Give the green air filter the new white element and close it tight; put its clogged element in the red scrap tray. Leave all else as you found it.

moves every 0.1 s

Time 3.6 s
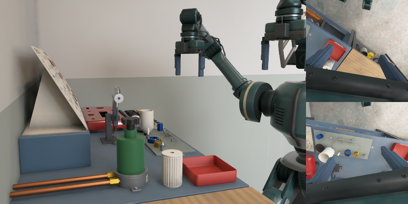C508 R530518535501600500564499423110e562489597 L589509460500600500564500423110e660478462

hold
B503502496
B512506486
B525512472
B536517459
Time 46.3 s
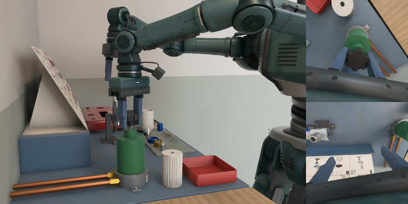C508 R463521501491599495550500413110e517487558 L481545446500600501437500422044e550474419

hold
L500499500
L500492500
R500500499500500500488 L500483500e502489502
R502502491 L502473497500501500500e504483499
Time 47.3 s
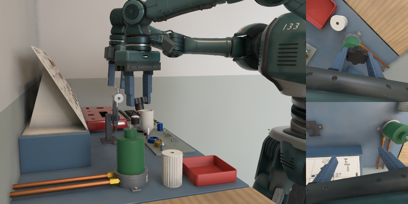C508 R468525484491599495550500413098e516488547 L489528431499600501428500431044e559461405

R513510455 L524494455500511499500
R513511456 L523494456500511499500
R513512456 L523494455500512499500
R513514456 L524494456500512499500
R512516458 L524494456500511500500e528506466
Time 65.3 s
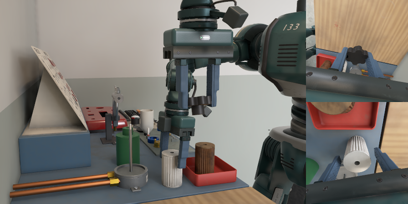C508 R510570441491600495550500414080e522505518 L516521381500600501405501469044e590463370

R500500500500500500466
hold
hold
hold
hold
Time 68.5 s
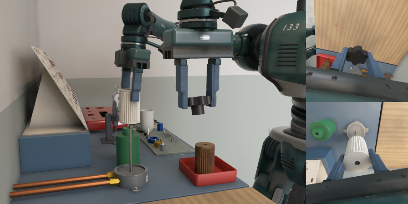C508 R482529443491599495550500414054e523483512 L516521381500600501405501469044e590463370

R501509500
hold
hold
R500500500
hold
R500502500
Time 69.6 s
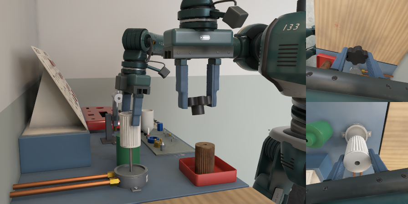C508 R482546443491600496550501414054e523491512 L516521381500600501405501469044e591463370

R500539500
R500532500
R500523500
R500515500
R500512500
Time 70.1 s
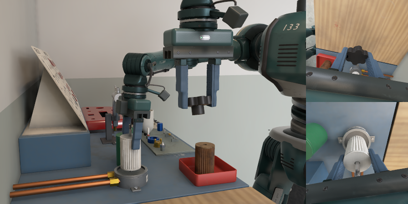C508 R482560443491600496550501414054e524499512 L516521381500600501405501469044e591463370

R500510500
R500509500
R500505500
hold
hold
R500500500
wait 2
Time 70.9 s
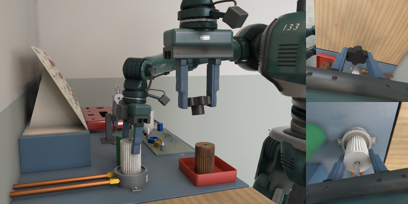C508 R482563443491600496550501414054e524501511 L516521381500600501405501469044e590463370

hold
R500500500500500500514
hold
hold
hold
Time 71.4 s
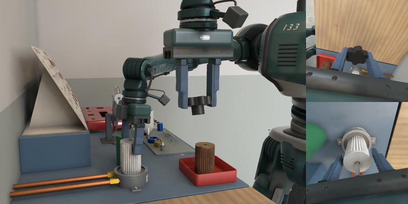C508 R482563443491600496550501414068e524501511 L516521381500600501405501469044e590463370

R500499500500500500532
R500491500
R500480500
R500465500
R500453502
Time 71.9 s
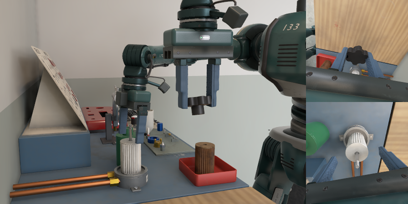C508 R482554443491599496550501414100e523496512 L516521381500600501405501469044e590463370

R498458517
R496472535
R494486548
R493496553
R493507552
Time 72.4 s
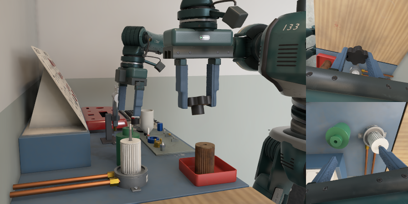C508 R479541465491599495550501414100e517489533 L516521381500600501405501469044e590463370

R494516548
R496522535
R498524518
R499517506
hold
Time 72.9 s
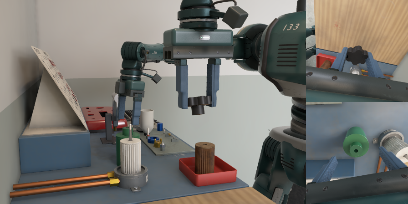C508 R477551477491600495550500414100e516495548 L516521381500600501405501469044e591463370

hold
hold
R500508500
R500517500
R500524501
R499527501
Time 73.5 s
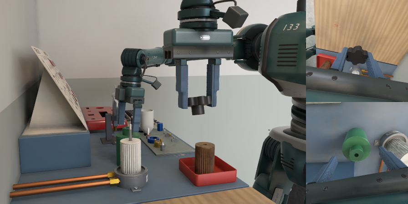C508 R477556478491600496550501414100e516498547 L516521381500600501405501469044e590463370

R500528501
R500525500
R500521500
R500516500
R500509500
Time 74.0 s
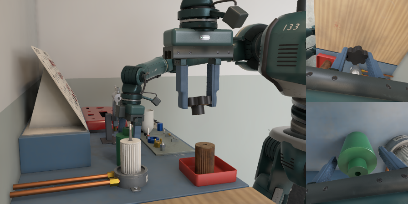C508 R477570478491600496550500414100e517504546 L516521381500600501405501469044e590463370

R500503500
hold
hold
R500500500500500500466
hold
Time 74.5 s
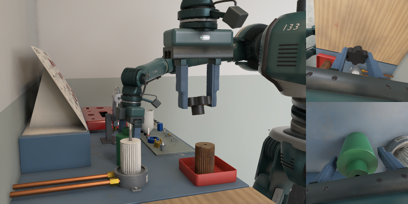C508 R477571478491600495550500414095e517504546 L516521381500600501405501469044e590463370

hold
hold
hold
hold
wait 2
R500487500
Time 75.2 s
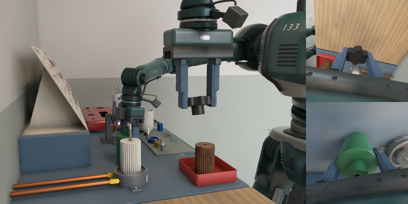C508 R477571478491600495550500414074e517504546 L516521381500600501405501469044e590463370

R500473500
R500457500
R501448499
R501443496
R501444493
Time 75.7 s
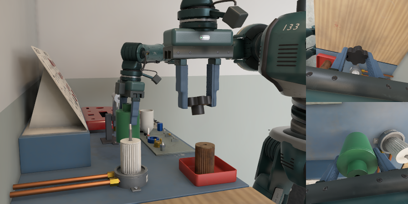C508 R477548477491600496550501414074e516493548 L516521381500600501405501469044e590463370

R502447485
R503451477
R505460466
R506471456
R506485450
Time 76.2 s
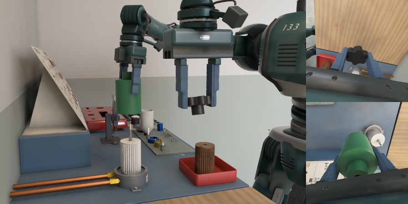C508 R479525462492600496550501414074e517481532 L516521381500600500405501469044e590463370

R506495449
R505499458
R504500471499500501500
R502500486
R500500496
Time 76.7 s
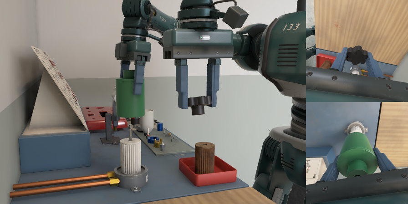C508 R483524443491600496550501414074e524480511 L516521381500600501405501469044e590463370

hold
hold
R500509500
R500520500
R500530501
